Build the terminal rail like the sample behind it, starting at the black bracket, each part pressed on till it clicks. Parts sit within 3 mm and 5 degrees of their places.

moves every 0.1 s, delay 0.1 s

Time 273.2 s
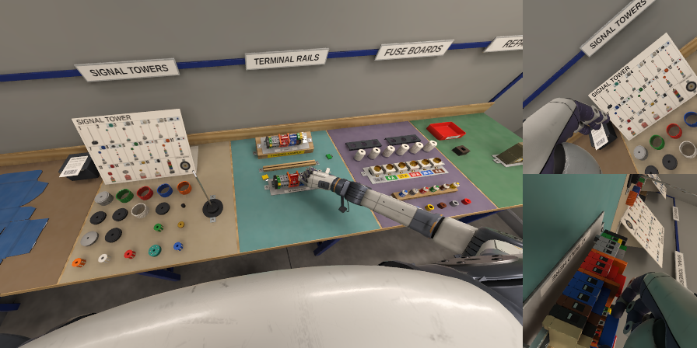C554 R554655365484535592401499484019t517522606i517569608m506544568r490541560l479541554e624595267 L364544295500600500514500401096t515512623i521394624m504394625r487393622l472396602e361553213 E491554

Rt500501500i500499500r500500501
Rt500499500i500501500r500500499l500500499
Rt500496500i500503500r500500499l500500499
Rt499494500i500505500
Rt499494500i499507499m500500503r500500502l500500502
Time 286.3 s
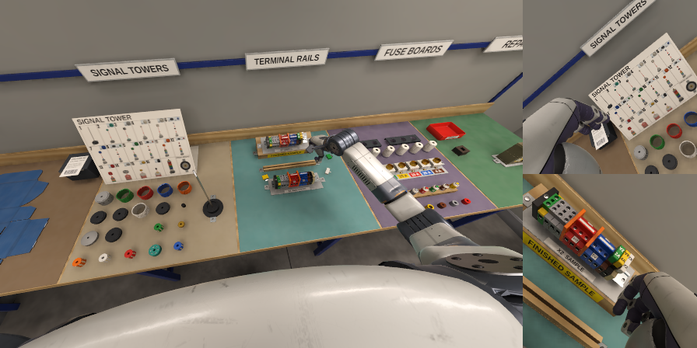C554 R566647386511599509476494597021t516522606i517572607m507543574r490540565l479539559e605606285 L364544295500600500514500401096t515512623i521394624m504394625r487393622l472396602e361553214 E491554

R549511534504496479500t501506499i501493498m500500498r500500498l500500499
R544516530504496480500t500496501i499504501m500500501r500500501l500500501
R539522528505495480500
R528525521504496484500
R516526511503498490500
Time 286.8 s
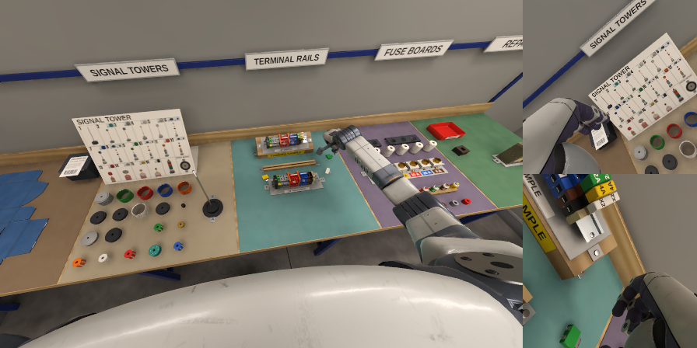C554 R591657403545588517467499594022t517521606i517573607m506543574r490540566l478539559e601603293 L364544295500600500514500401096t515512623i521394624m504394625r487393622l472396602e361553213 E491554

R505519504502499496500
R501509500
hold
hold
hold
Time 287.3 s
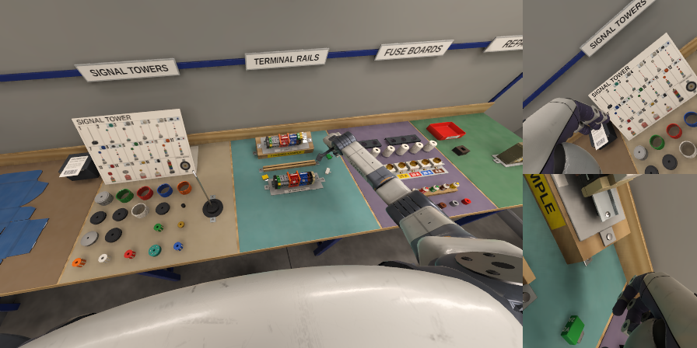C554 R592661403546587519466498594023t517521606i516573607m506543574r490540566l478539559e600604294 L364544295500600500514500401096t515512623i521394624m504394625r487393622l472396602e361553214 E491554

R499515501
R499528501
R500529500
R500521500
R500517499
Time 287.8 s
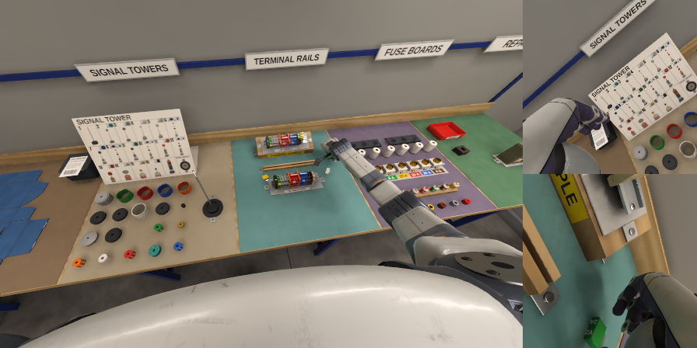C554 R591672403546587518466498594023t517521606i516573607m506543574r490540566l478539559e595607295 L364544295500600500514500401096t515512623i521394624m504394625r487393622l472396602e361553213 E491554

R500514499
R500507500
hold
hold
Rt501505500i501495500
hold
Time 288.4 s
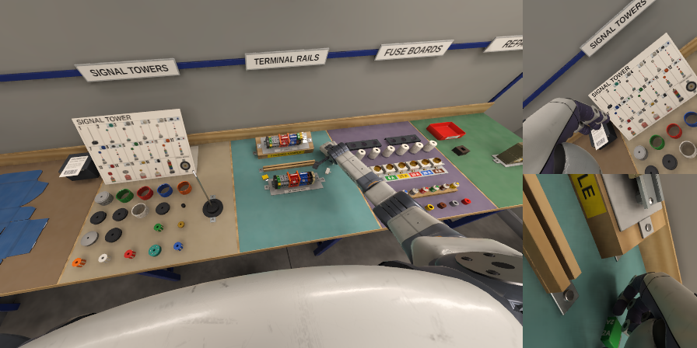C554 R591675403546587519466498594023t516521606i517573607m506543574r490540566l478539559e593608295 L364544295500600500514500401096t515512623i521394624m504394625r487393622l472396602e361553214 E491554

Ri500495500
Ri500495500
Rt501502500
Ri501495500
Rt500499500i500499500
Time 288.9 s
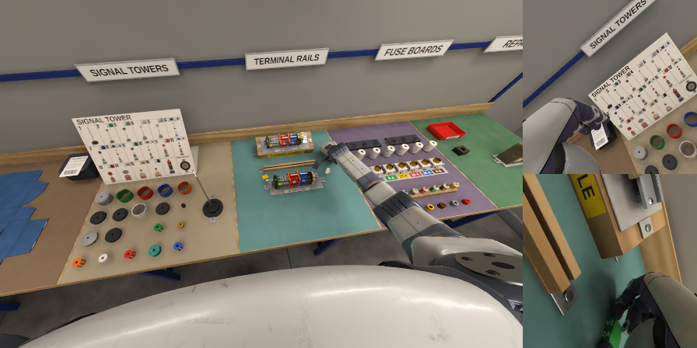C554 R591675403546587519466498594014t517525606i518565608m506543574r490540566l478539559e593607295 L364544295500600500514500401096t515512623i521394624m504394625r487393622l472396602e361553214 E491554

Rt500502499i500497499m500500498r500500498l501500499
R501502500t500503499i500497498m500500497r500500497l501500497
Rt501505499i501495498m500500497
R500500500i501495499m500500497r500500497l501500497
R500493500m500500497r500500497
R500484500t500503499m500500497l500500498
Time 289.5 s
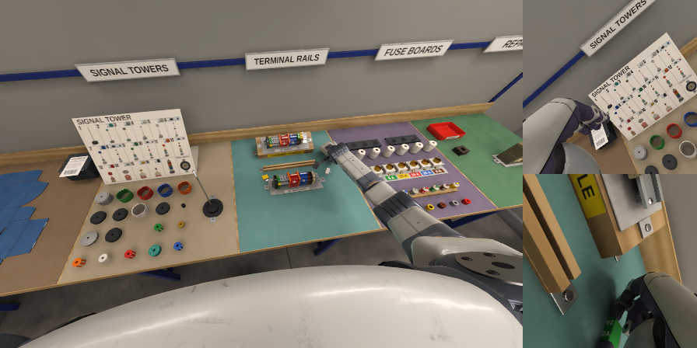C554 R591673403546587518466498594013t518527607i518565608m506543569r490540561l479539555e594607295 L364544295500600500514500401096t515512623i521394624m504394625r487393622l472396602e361553213 E491554

R498474498498501505500t499501499i500497499m500500497r500501497l500500498
R496469494496501510500m500501498r500501499l500501499
R494471491495501514500r500502499e522487496
R491477488494502517500
R489481486494502518500t500502499i501496498
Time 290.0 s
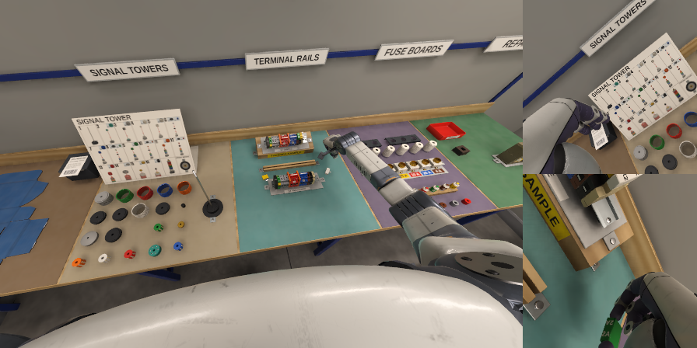C554 R588660399529595512469498595014t517526606i517566608m506544566r491542559l479540554e603602293 L364544295500600500514500401096t515512623i521394624m504394625r487393622l472396602e361553214 E491554

R488483485494502518500i501495498
R487486484494502518500t500503499m500500499r499500499l500501499
R487487483494502518500m500500498r499501498l500501498
R487489483494502518500m500500497
R487490483494502518500r500501498
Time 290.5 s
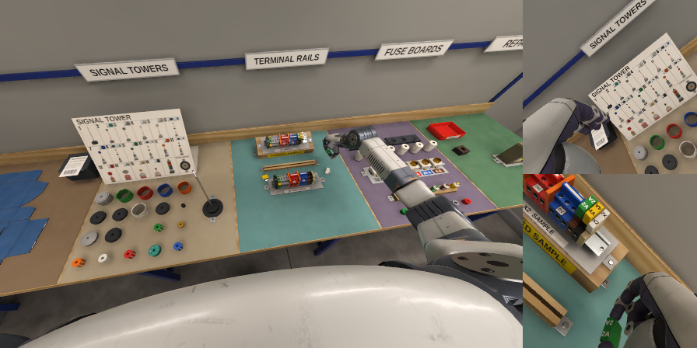C554 R580653390497600501473498596013t517527607i518566608m506544564r490543557l478541552e609601287 L364544295500600500514500401096t515512623i521394624m504394625r487393622l472396602e361553214 E491554

R486492482495501518500
R486493482495501518500t500501499i500497499m500500501r500500501l500500501
R486493482495502518500m500500503r500499502l500499502
R486494483495502518500r500499502
R486496482495502518500m500500503r500499502
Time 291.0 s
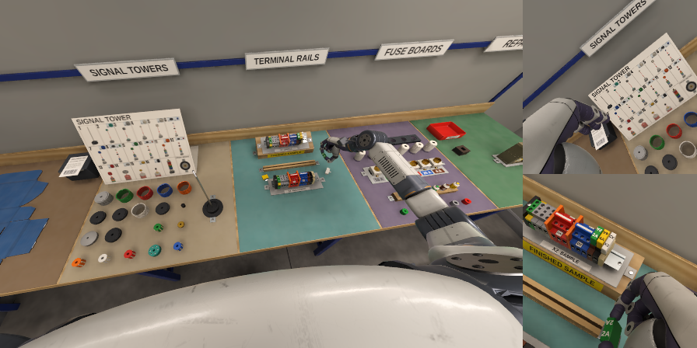C554 R570648379462592492477499597013t517527607i517566608m506544566r490542559l478540554e612603280 L364544295500600500514500401096t515512623i521394624m504394625r487393622l472396602e361553214 E491554

R486496482495502518500
R486497483495502518500
R486498483496502518500
R486499483496502518500
R486500484496502518500
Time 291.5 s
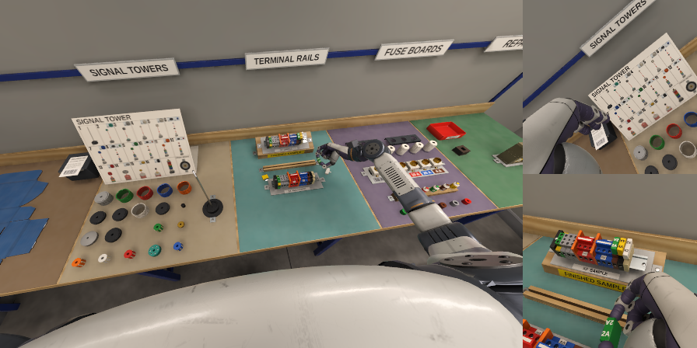C554 R562646371436576488480499598013t517527607i517566608m506544568r490541560l478540554e612608272 L364544295500600500514500401096t515512623i521394624m504394625r487393622l472396602e361553214 E491554

R486501485496502519500
R488503486496502518500
R488507488497502516500
R488512491498501513500
R489515495498500508500
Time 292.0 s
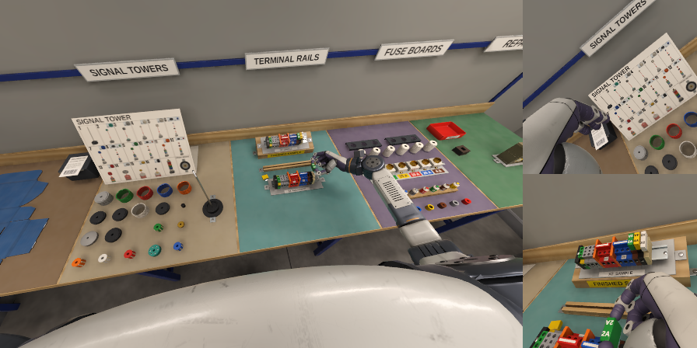C554 R555648364416552487484499599013t517527607i517566608m506544568r490541560l478540554e605615266 L364544295500600500514500401096t515512623i521394624m504394625r487393622l472396602e361553214 E491554

R492516498499500503500
R495510500
R498504500
hold
hold
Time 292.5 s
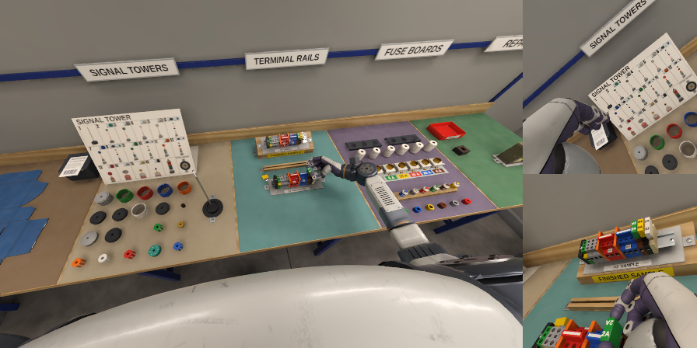C554 R552652363414550486484500599013t517527607i517566608m506544568r490541560l478540554e602618266 L364544295500600500514500401096t515512623i521394624m504394625r487393622l472396602e361553214 E491554

R501501500t500503498i501494497r500500501l501500501
R501502501500500501500t500507497i502490496r500500499l501500500
Rt500510496i502488494m500500498r500501498l500501499
Rm500500497l500501498
Rt500511495i502487494r500501498l500501498
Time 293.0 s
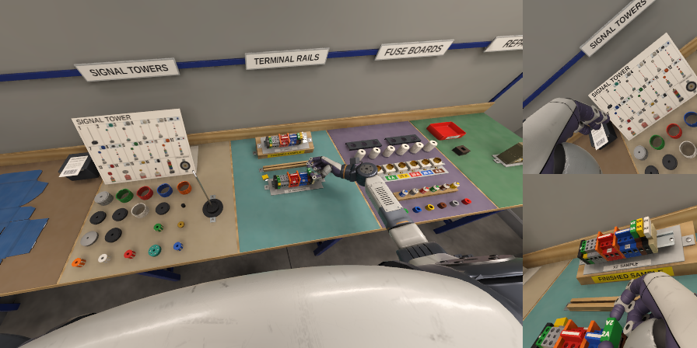C554 R552653363414549486484500599013t517527607i517565608m506544565r490542558l478541553e602618266 L364544295500600500514500401096t515512623i521394624m504394625r487393622l472396602e361553213 E491554

Rm500501497r500501498
Rl500500499
R501502500
R501503500501500499500
R500504500
R500505500
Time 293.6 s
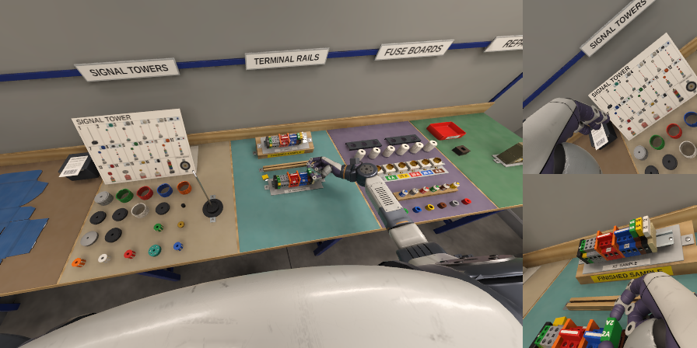C554 R553654364414550487484499599014t517527607i517565608m506545563r490543557l478541551e602618266 L364544295500600500514500401096t515512623i521394624m504394625r487393622l472396602e361553214 E491554

Rt501512495i503486494r500500499
Rt500515494i503484492
Rt500517492i503482490
Rt500520491i503480489
Rt501523488i505477486
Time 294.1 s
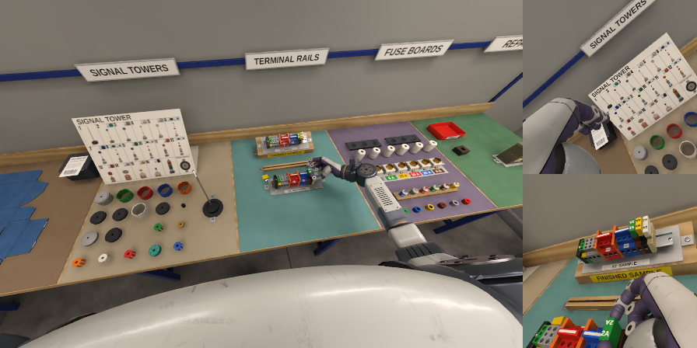C554 R553654364414550487484499599014t518527607i517565608m506545563r490543556l478541551e601618266 L364544295500600500514500401096t515512623i521394624m504394625r487393622l472396602e361553214 E491554

R500505499t501525487i505476485
R499507500
R499509499
R499508499
R499505499
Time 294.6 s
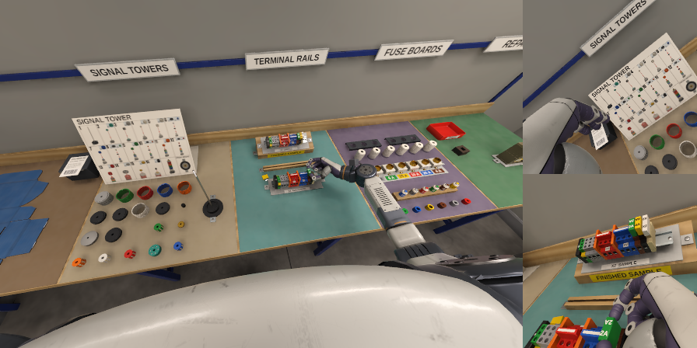C554 R553655364414550487484498599014t519527607i518565608m506545563r490543556l478541551e601618267 L364544295500600500514500401096t515512623i521394624m504394625r487393622l472396602e361553214 E491554

R499502499
hold
R499502499
hold
hold
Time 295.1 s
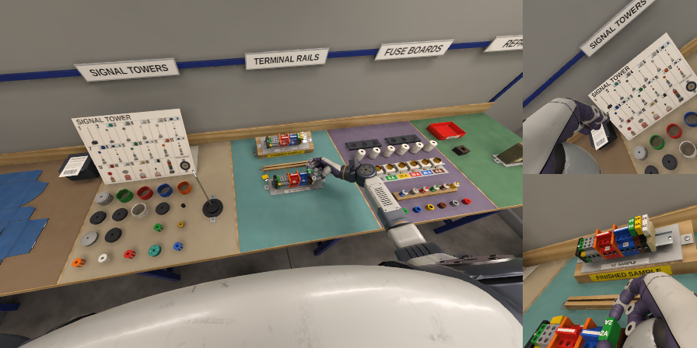C554 R553655364414550487484499599013t519527607i518565608m506545563r490543556l478541551e601618266 L364544295500600500514500401096t515512623i521394624m504394625r487393622l472396602e361553214 E491554

Rt500519491i503481490
Rt500507497i501493497
Rt500499500i500501500
Rt500496500i500503500
Rt499494501i499505500
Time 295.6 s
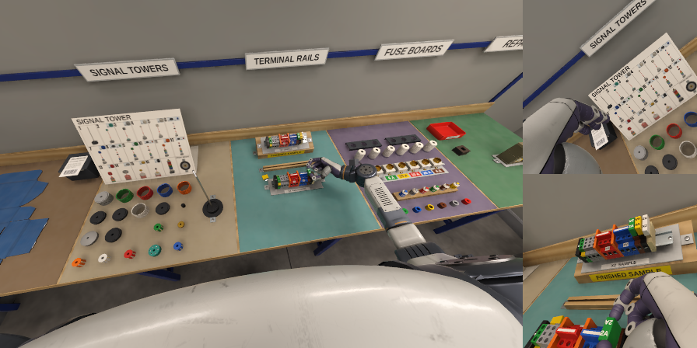C554 R553655364414550487484499599015t519526607i518566608m506545563r490543556l478541551e601618266 L364544295500600500514500401096t515512623i521394624m504394625r487393622l472396602e361553214 E491554

Rt497485504i498517504m500499505r500499502l500499502
Rt498484512i498523516m500500506r500498506l501498505
Rt498486514i498517514m500500506r500499504l500499504
Ri499507508m500500506l500500502
Rm500499505r500500502l500500502
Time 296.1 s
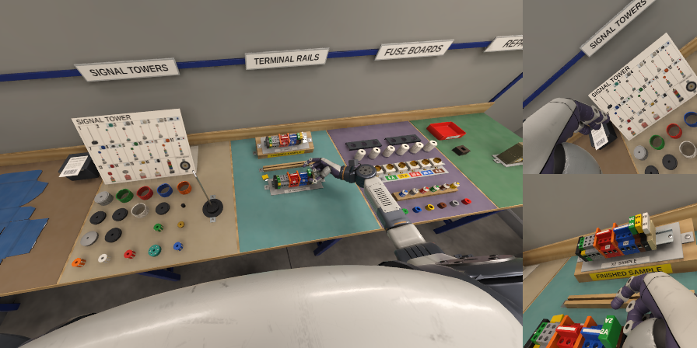C554 R553655363414550487484499599047t516505622i515590623m506545570r490541561l478540556e601618266 L364544295500600500514500401096t515512623i521394624m504394625r487393622l472396602e361553214 E491554

Rt499499501
Ri500499500m500499502
Rr500500502l501500502
hold
R500498500r500500502
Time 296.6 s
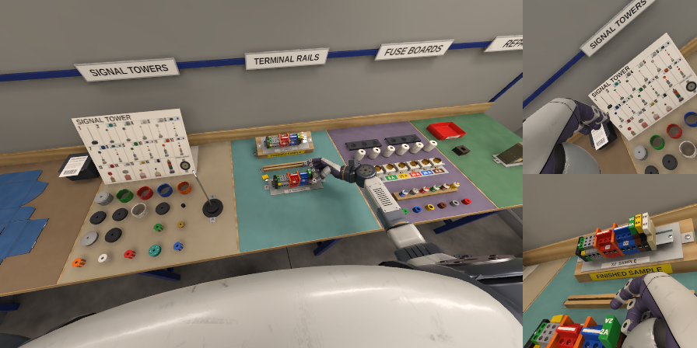C554 R553655363414550487484499599047t515504623i515589624m506543574r490541564l479539559e601618266 L364544295500600500514500401096t515512623i521394624m504394625r487393622l472396602e361553214 E491554

R500491500500501498500l500500501
R500484501501501495500r500499501
R500481504503500489500r500499501e519486501
R498481507505500482500
R497484510506500476500
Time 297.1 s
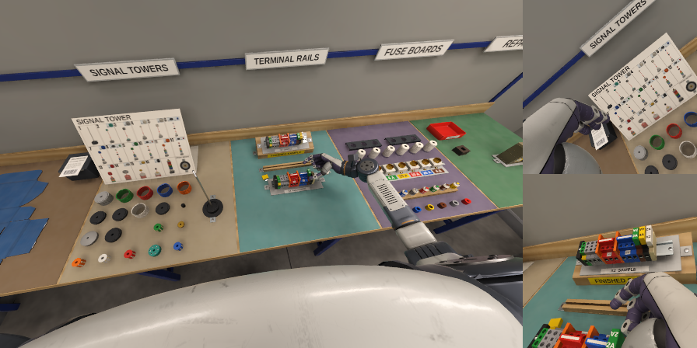C554 R553648365423563489484498599047t515504623i515589624m506543574r490540566l479539559e608613266 L364544295500600500514500401096t515512623i521394624m504394625r487393622l472396602e361553214 E491554

R496487512507501474500
R496491512507502474500
R496494512507502473500
R497498511506502475500
R498501510506502478500
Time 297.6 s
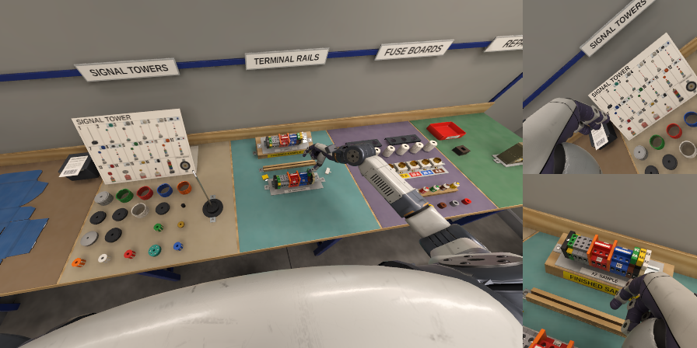C554 R552645372465594501485493599047t515504623i515589624m506543574r490540566l479539559e612606274 L364544295500600500514500401096t515512623i521394624m504394625r487393622l472396602e361553214 E491554

R499504507505501482500
R499506504503501488500
R500509502501501494500
R500511500
R501513499500500499500t499500500
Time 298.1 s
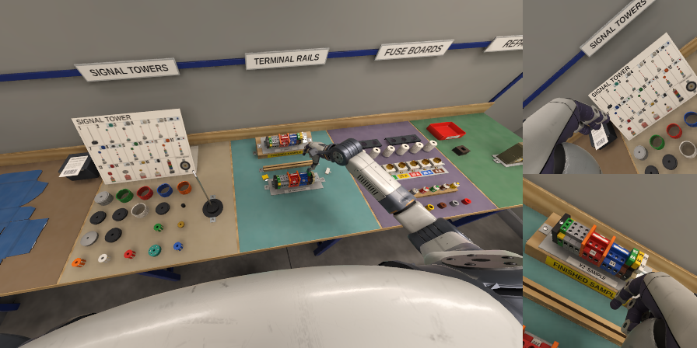C554 R552647374479598506485491598047t516504623i515589624m506543574r490540566l479539559e609608277 L364544295500600500514500401096t515512623i521394624m504394625r487393622l472396602e361553214 E491554

R500518499
R500520500
R500518501
R500519500t498500501
hold
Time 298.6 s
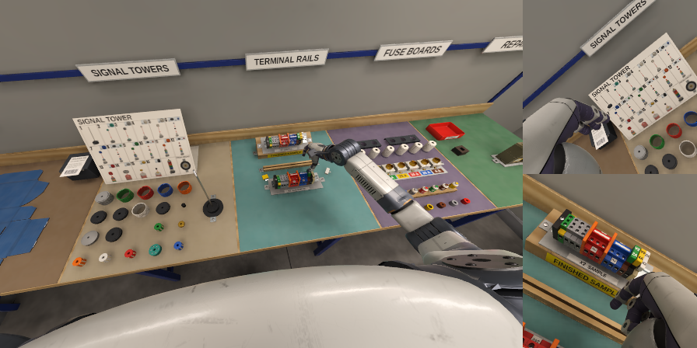C554 R553649375480598505485492599048t516504623i515589624m506543574r490540566l479539559e608608279 L364544296500600500514500401096t515512623i521394624m504394625r487393622l472396602e361553215 E491554

hold
Rt496501500
R501517499t499503498i500497495
R501509498t500509492i501488484
R500500499502499501500t500512484i501489485
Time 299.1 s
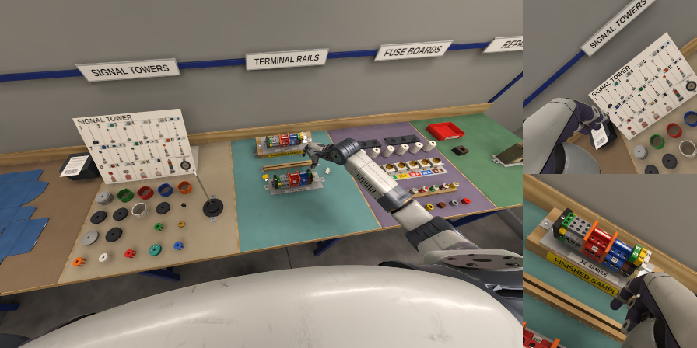C554 R553649374481598503485494599042t516506621i515582618m506543574r490540566l479539559e608608278 L364544296500600500514500401096t515512623i521394624m504394625r487393622l472396602e361553214 E491554

R495492502503493500500t500512486i501491490
R489486501503485498500t501508491i501498497
R480489498502476495500t500502497i500497499
R474493498502469494500t500501499
R468498498503465494500t500506499i501494499m500500498r500500499l500500499
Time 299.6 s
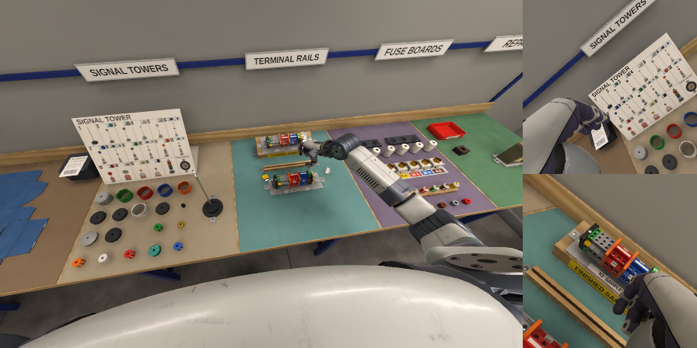C554 R545645374486599501453493588025t516519606i516574607m506543574r490540566l479539559e609604284 L364544295500600500514500401096t515512623i521394624m504394625r487393622l472396602e361553214 E491554

R465501499504465494500t500502500i500498500m500500499r499500500l501500500
R463503498504465494500t501507499i501493498m500500498r500500498l500500498
R463504497505465495500t500498501i499503501m500500501r500500501l500500501
R462506497506464495500t500498500
R463508497507464496500i499505501
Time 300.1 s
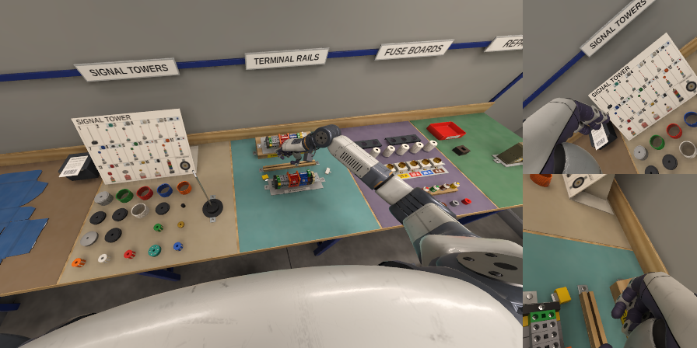C554 R526647372496600503409495540021t516522606i517572608m506543574r490540566l478539559e598602297 L364544295500600500514500401096t515512623i521394624m504394625r487393622l472396602e361553214 E491554

R464511498507465497500
R465514498507464498500
R469517498507465499500
R473520497507468500500
R482524498506476500500
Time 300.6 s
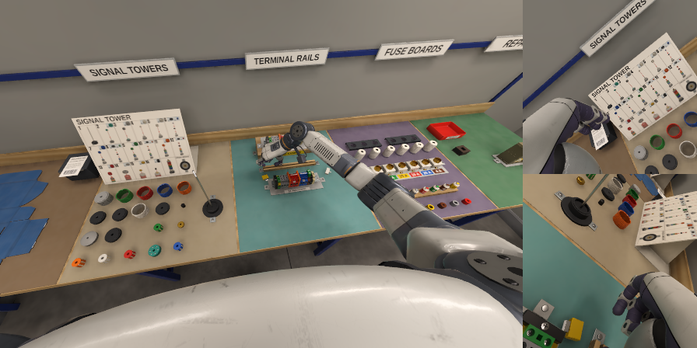C554 R507656371493599514404497473023t516521606i516574607m506543574r490540566l478539560e580602308 L364544295500600500514500401096t515512623i521394624m504394625r487393622l472396602e361553214 E491554

R491523499504486500500
R497515500
R500505500500498501500
hold
R500499500500500500500
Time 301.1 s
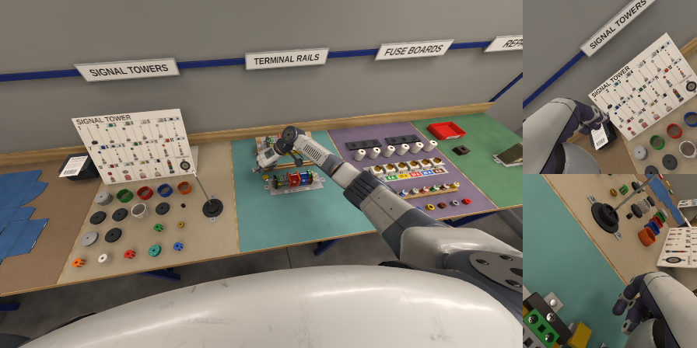C554 R505661371491598515407497464023t516521606i516574607m506543574r490540566l478539560e574603309 L364544295500600500514500401096t515512623i521394624m504394625r487393622l472396602e361553214 E491554

R500502500
R500514501496500498500
R501527501493500497500
R500528501494500498500
R500523500497500499500
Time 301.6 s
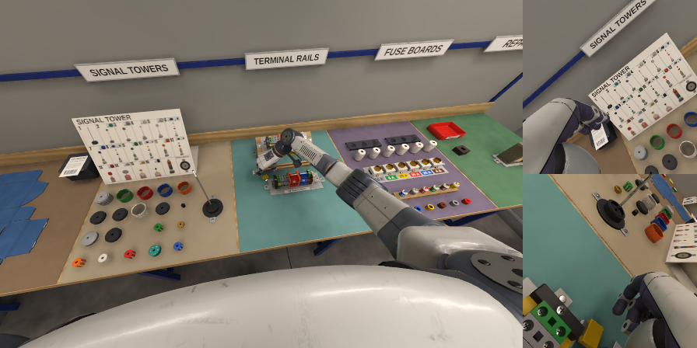C554 R506670371494599508407497464023t516521606i516574607m506543574r490540566l478539560e567603311 L364544295500600500514500401096t515512623i521394624m504394625r487393622l472396602e361553213 E491554

R500517500
R501513499
R500507499
hold
hold
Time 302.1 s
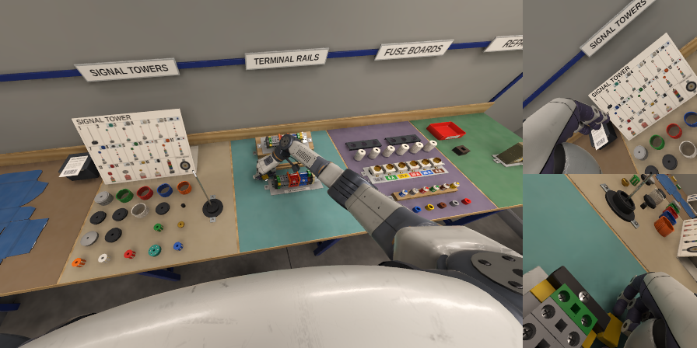C554 R506675371494600507407497464023t516521606i516573607m506543574r490540566l478539560e563603311 L364544295500600500514500401096t515512623i521394624m504394625r487393622l472396602e361553214 E491554

hold
Rt500500501
Rt501505501i501495501
hold
Ri501495500
Ri500495500
Ri500495500
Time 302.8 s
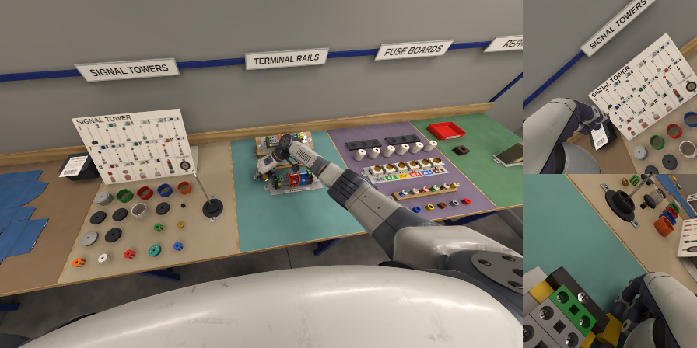C554 R506675371494600508407497464015t517525607i517567608m506543574r490540566l478539560e563603311 L364544295500600500514500401096t515512623i521394624m504394625r487393622l472396602e361553214 E491554

Rt500502500i500495500
Rt500499499i500499499
Rt500502498i501497498m500500498r500500498l501500498
Rt500503498m500500497r500500497
Rt500505499i500496499m500500497r500500497l501500497
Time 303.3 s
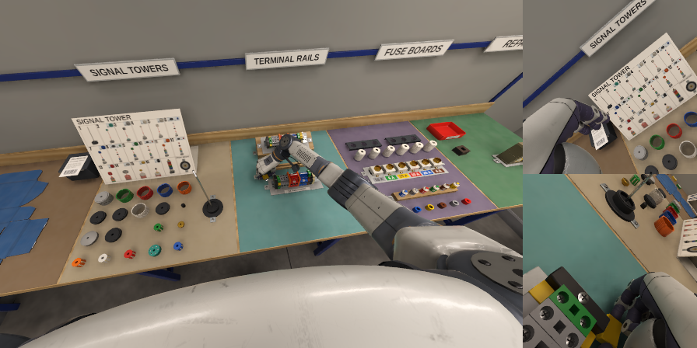C554 R506675371494600507407497465014t517525606i518565607m506543573r490540565l479539559e563603311 L364544295500600500514500401096t515512623i521394624m504394625r487393622l472396602e361553214 E491554

R500499500i500495499m500500497r500500497
R500491500m500500497r500500497l500500498
R500480500m500500497r500500497l500500498
R502466498500499500500
R506457492500497499500m500500497r500500497l500501498
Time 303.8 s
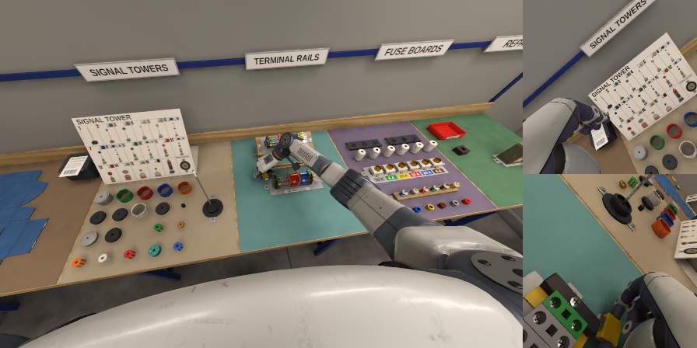C554 R506667371494600508407497464013t517527607i517566608m506543568r490540560l479540555e569603310 L364544295500600500514500401096t515512623i521394624m504394625r487393622l472396602e361553213 E491554

R513456481500495500500e537494495
R520462470500492500500m500500497r500501497l500501498
R526476462501490500500
R528487457501490500500m500501498l500501498
R530499454500490500500r499501499
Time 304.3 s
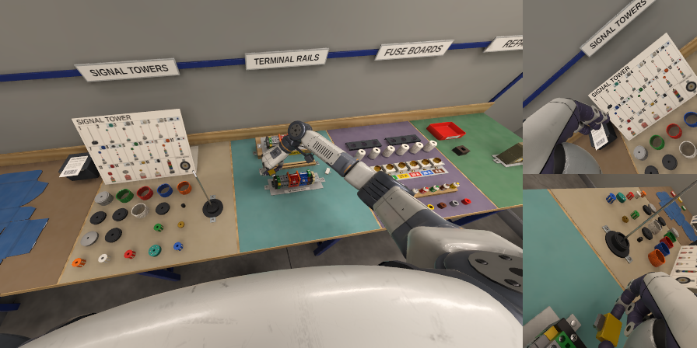C554 R515651357494599509412499453013t517527607i517566608m506543564r490541557l478541552e590602303 L364544295500600500514500401096t515512623i521394624m504394625r487393622l472396602e361553213 E491554

R529510455500490500500
R526524460500490500500
R522534468500491500500m500501499r500502499
R514540480500494500500
R506540491500497499500
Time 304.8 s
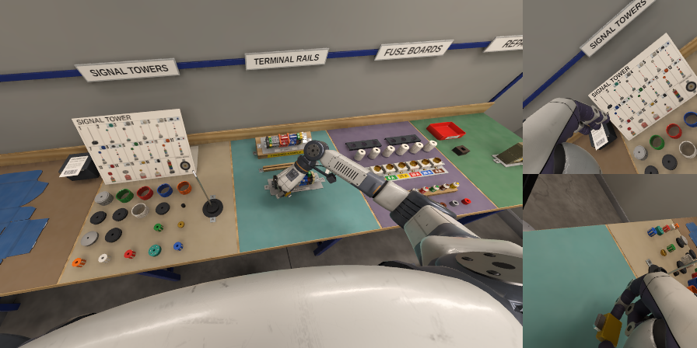C554 R528661337493599509421500438014t517527607i517566608m506545563r490542556l478542551e602605290 L364544295500600500514500401096t515512623i521394624m504394625r487393622l472396602e361553214 E491554

R501532498
R500523499
R500515500
R500509500
R500504500
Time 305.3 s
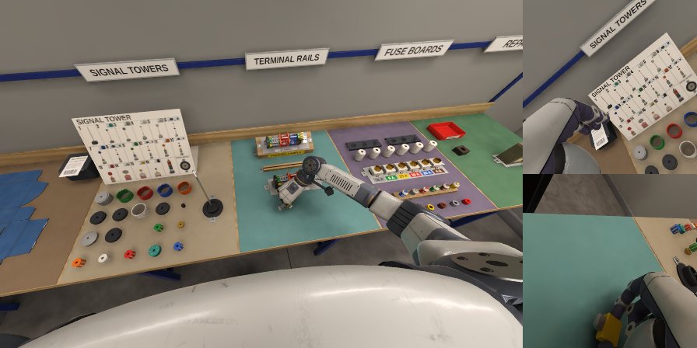C554 R529675335493599509422500437014t517527607i517566608m506545562r490543556l478542551e599608289 L364544295500600500514500401096t515512623i521394624m504394625r487393622l472396602e361553213 E491554

hold
R500501500
hold
Rt500502499i501496498
Rt500501500i500498500
Rt500499500i500501500
